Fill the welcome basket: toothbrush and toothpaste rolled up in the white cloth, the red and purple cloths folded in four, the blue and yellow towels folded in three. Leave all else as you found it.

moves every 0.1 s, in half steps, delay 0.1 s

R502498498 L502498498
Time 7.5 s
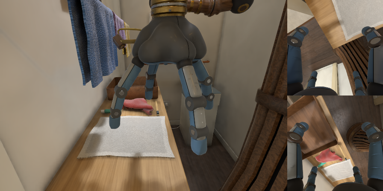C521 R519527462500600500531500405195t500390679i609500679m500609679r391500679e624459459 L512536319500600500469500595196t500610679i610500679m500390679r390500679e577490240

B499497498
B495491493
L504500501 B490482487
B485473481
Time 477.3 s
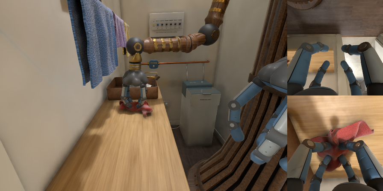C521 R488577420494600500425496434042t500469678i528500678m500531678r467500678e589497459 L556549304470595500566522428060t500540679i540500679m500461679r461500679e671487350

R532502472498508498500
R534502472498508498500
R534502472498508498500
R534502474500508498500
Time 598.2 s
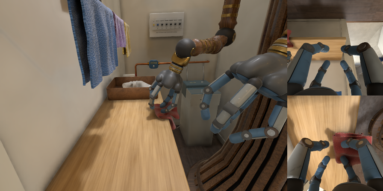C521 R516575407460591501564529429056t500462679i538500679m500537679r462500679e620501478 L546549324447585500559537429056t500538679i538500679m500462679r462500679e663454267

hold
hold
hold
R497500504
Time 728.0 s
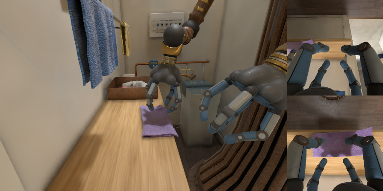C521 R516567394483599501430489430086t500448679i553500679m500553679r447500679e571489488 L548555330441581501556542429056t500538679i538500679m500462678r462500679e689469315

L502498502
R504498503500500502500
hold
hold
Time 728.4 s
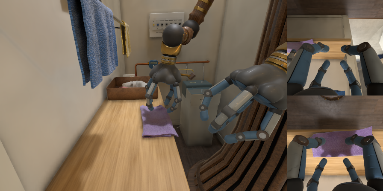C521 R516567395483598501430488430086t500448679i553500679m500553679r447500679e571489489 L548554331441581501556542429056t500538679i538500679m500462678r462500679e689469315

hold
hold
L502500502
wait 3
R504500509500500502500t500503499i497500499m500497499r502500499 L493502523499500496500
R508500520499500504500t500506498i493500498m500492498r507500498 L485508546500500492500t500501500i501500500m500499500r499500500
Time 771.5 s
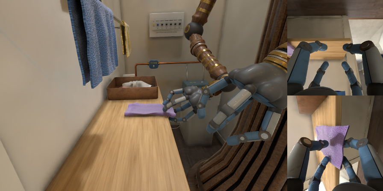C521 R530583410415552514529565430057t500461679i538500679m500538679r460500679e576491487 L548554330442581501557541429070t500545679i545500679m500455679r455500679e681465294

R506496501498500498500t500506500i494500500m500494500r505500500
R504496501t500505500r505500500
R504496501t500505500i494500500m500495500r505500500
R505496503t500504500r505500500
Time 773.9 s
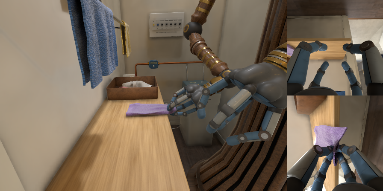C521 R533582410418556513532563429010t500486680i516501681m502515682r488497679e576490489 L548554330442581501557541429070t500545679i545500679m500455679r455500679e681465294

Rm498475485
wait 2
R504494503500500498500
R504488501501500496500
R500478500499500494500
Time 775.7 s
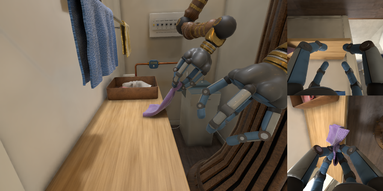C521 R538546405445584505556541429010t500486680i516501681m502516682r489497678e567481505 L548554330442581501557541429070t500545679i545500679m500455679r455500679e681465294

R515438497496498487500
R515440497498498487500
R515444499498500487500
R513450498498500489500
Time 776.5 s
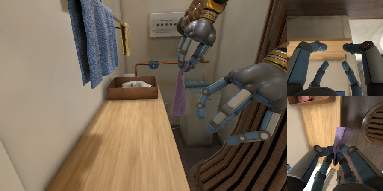C521 R543526404462593501564527428009t500487680i516501682m502516682r489497678e569482505 L548554330442581501557541429070t500545679i545500679m500455679r455500679e681465294

R500512502500500492500
R496524501500500492500
R496532501499500494500
R495536503499500494500
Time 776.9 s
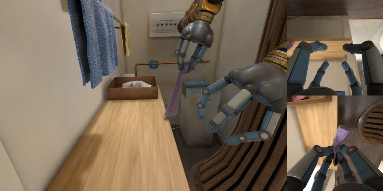C521 R543531404468595501566523428009t500487680i516502682m502516682r489497678e569482506 L548554330442581501557541429070t500545679i545500679m500455679r455500679e681465294

R493536503499500494500
R489536504499500494500
R483536503500500492500e508504502
R475536503500500492500
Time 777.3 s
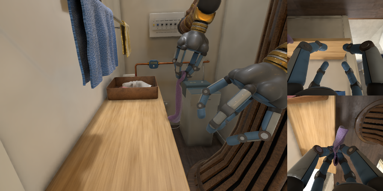C521 R540540404473596501567520428009t500487680i516502682m502516682r490497678e570482506 L548554330442581501557541429070t500545679i545500679m500455679r455500679e681465294

R471536502500500492500
R467532503499500494500
R467530503499500494500
R464526505499500494500
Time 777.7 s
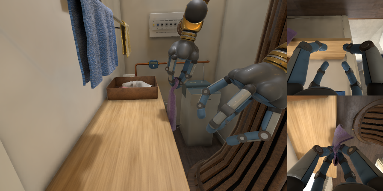C521 R532548405479598501568516428009t500487680i516502682m502516682r490497678e570482505 L548554330442581501557541429070t500545679i545500679m500455679r455500679e681465294

R462524505499500494500
R458520504499500494500e494500491
R454518503499500494500e492500488
R454518503499500494500e488498487
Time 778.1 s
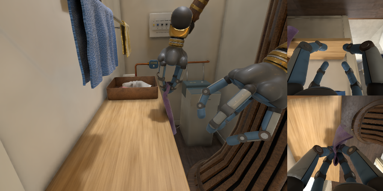C521 R522553405485599501569511428009t500487679i516502682m502516682r490497678e568482503 L548554330442581501557541429070t500545679i545500679m500455679r455500679e681465294

R454516505499500496500
R454514503498500498500i475498485
R456512503498500498500
R458510504
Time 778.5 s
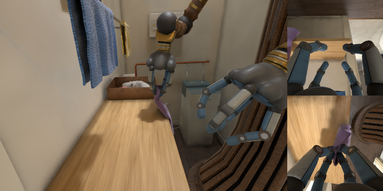C521 R511557406488599501569509428009t500487679i516502682m502516682r490497678e564481500 L548554330442581501557541429070t500545679i545500679m500455679r455500679e681465294

R458508504
R457508501
R455508501500500502500
R457506501
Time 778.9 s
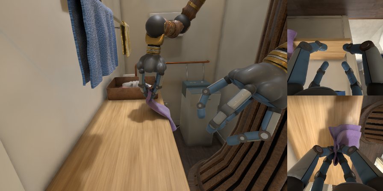C521 R502559406488599501569509428009t500487679i516502682m502516682r490497678e559479497 L548554330442581501557541429070t500545679i545500679m500455679r455500679e681465294

R459506502
R463506503499500504500
R469504502
R475502503
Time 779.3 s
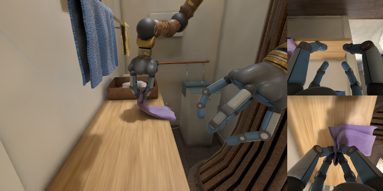C521 R493561406487599501569510428009t500487679i516502682m502516682r490497678e555477495 L548554330442581501557541429070t500545679i545500679m500455679r455500679e681465294

R483500503
R491498502
hold
hold
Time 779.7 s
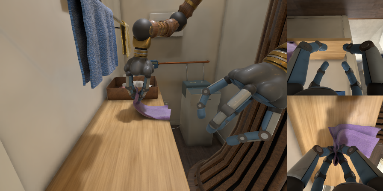C521 R491561406486599501569510428009t500487679i516502682m502516682r490497678e554477494 L548554330442581501557541429070t500545679i545500679m500455679r455500679e681465294

R510500502500502508500
R516500499501504515500
R523498498500504520500
R529498496499506524500
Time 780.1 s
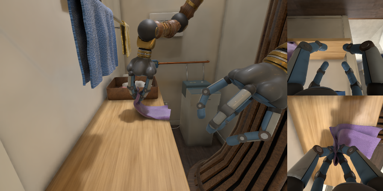C521 R493561406477597501566517427009t500487680i516502682m502516682r490497678e558479496 L548554330442581501557541429070t500545679i545500679m500455679r455500679e681464294

R534500495501506525500
R534500495502506523500
R536500493500504520500
R536502493500504520500
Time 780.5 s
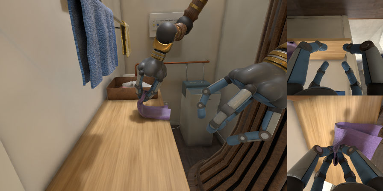C521 R500561404460592503559528424009t500487680i516501682m502516682r489497678e566483498 L548554330442581501557541429070t500545679i545500679m500455679r455500679e681465294

R538506493502504519500
R542508492503504517500
R543510490502502519500
R543510490502502519500
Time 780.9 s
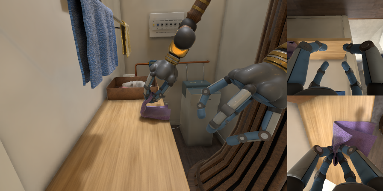C521 R508562402448585505552537423009t500487680i516501681m502516682r489497678e571486498 L548554330442581501557541429070t500545679i545500679m500455679r455500679e681465294

R540512492502502519500
R538514493502502519500
R538514493502502519500
R538516493502502521500
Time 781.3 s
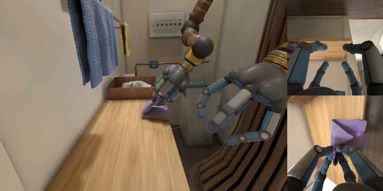C521 R517565400435575508544546423009t500486680i516501681m502515682r489497679e574488495 L548554330442581501557541429070t500545679i545500679m500455679r455500679e681465294

R536518495502502521500
R532518494502502519500
R527520495502500519500
R525520497502500519500
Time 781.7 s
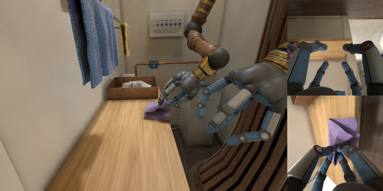C521 R523570398424565509536554424009t500486680i516501681m502515682r489497679e577491491 L548554330442581501557541429070t500545679i545500679m500455679r455500679e681465294

R523520498503500517500
R516518501502500513500e520512482
R508516502500500508500
R500512502
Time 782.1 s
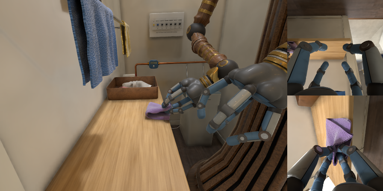C521 R525573398419558510532557424009t500486680i516501681m502515682r489497679e581493487 L548554330442581501557541429070t500545679i545500679m500455679r455500679e681465294

R493510503
R491508504500500502500
R491506504
R493502503
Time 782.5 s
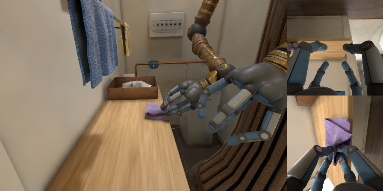C521 R523575398419557511531558424009t500486680i516501681m502515682r489497679e581493486 L548554330442581501557541429070t500545679i545500679m500455679r455500679e681465294

R498500502
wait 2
R502498502
R499498504t500512493i481499489m498480489r513503492
R499496504t500504497i492499494m498492494r503503497
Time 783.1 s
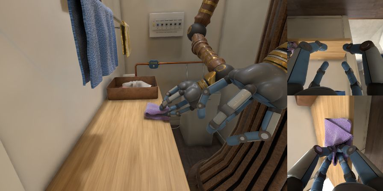C521 R522575398419557510531558424010t500486680i516501681m502515682r489497679e580493486 L548554330442581501557541429070t500545679i545500679m500455679r455500679e681465294

R499496504t500501499i497499497m498498497r498503500
R499496504t500495499i503499497m498503497r492504500
R497496504t500499499i498499498m498499497r496504501
R497496504t500493499i503499498m498503497r491504501
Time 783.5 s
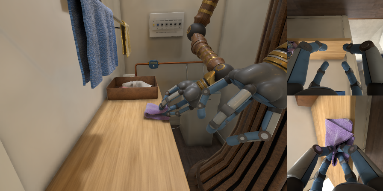C521 R522575399419557510531558424016t500483679i518501680m501519680r484498678e580493487 L548554330442581501557541429070t500545679i545500679m500455679r455500679e681465294

R499496504t500496499i502499498m499501498r494503500
R499494506t500490499i508499498m499507498r489503499
R499494506502500500500t500496500i504500500m500505499r495501500
R499496504t500495501i507500501m500507501r495499500
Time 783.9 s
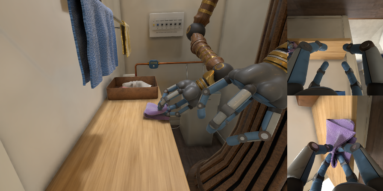C521 R521574399419557511531558425029t500475678i523500677m499523677r474502678e579492487 L548554330442581501557541429070t500545679i545500679m500455679r455500679e681465294

R499496504t500496501i506500502m501506502r497498501
R499496506t500496500i506500501r496499500
R499494506m500503501
R499494506t500496500i504500500m500505500r496500500
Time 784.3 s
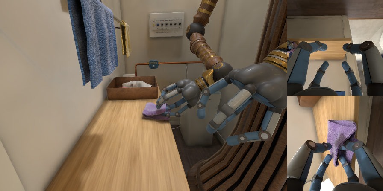C521 R520573400419557511531558425038t500471679i529500679m500529679r471500679e579492488 L548554330442581501557541429070t500545679i545500679m500455679r455500679e681465294

R499494506t500497500m500503500
R499496506t500495500i505500500m500505500r495500500
R499496506t500497500i503500500m500503500r497500500
R499496506t500495500i506500500m500506500r495500500
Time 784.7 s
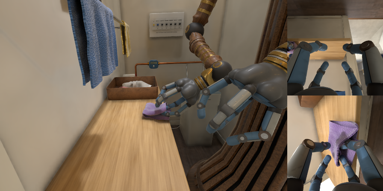C521 R519572401419557511531558425048t500466679i534500679m500534679r466500679e578491489 L548554330442581501557541429070t500545679i545500679m500455679r455500679e681465294

R499494506t500497500i503500500m500503500r497500500
Rt500495500i506500500m500506500r494500500
R499496504
hold
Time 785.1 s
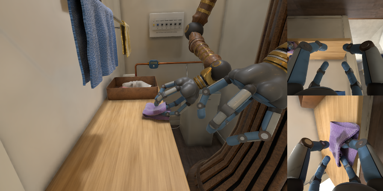C521 R519572401419557511531558425058t500461679i539500679m500538679r461500679e578491490 L548554330442581501557541429070t500545679i545500679m500455679r455500679e681465294

hold
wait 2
Rt500497500i502500500m500502500r498500500
R503498505i503500500m500503500r497500500
R503498505498500502500t500496500i504500500m500504500r496500500
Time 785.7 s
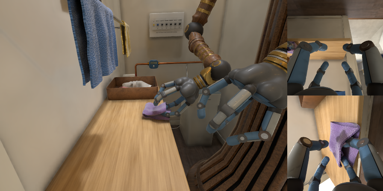C521 R519571402419557511531558425064t500458679i542500679m500541679r458500679e577491490 L548554330442581501557541429070t500545679i545500679m500455679r455500679e681465294

R503496505
Rt500497500i503500500m500504500r497500500
R505498503t500497500i503500500r497500500
R510498502
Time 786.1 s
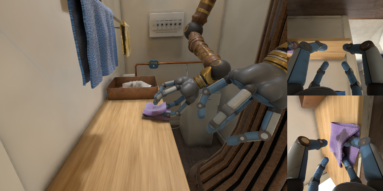C521 R519571402418557510531558424073t500454679i546500679m500546679r454500679e577491491 L548554330442581501557541429070t500545679i545500679m500455679r455500679e681465294

R514498503t500498500i502500500m500502500r498500500
R520500502
R524500501t500499500i502500500m500502500r499500500
R527498499
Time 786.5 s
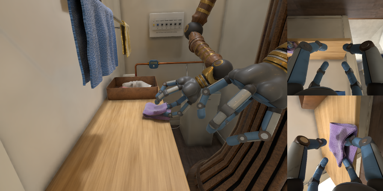C521 R522571402418557510531558424076t500452679i548500679m500548679r452500679e578491491 L548554330442581501557541429070t500545679i545500679m500455679r455500679e681465294

R526498501t500498500i502500500m500502500r498500500
R524500501
R524500501t500498500i502500500m500502500r498500500
R524500503
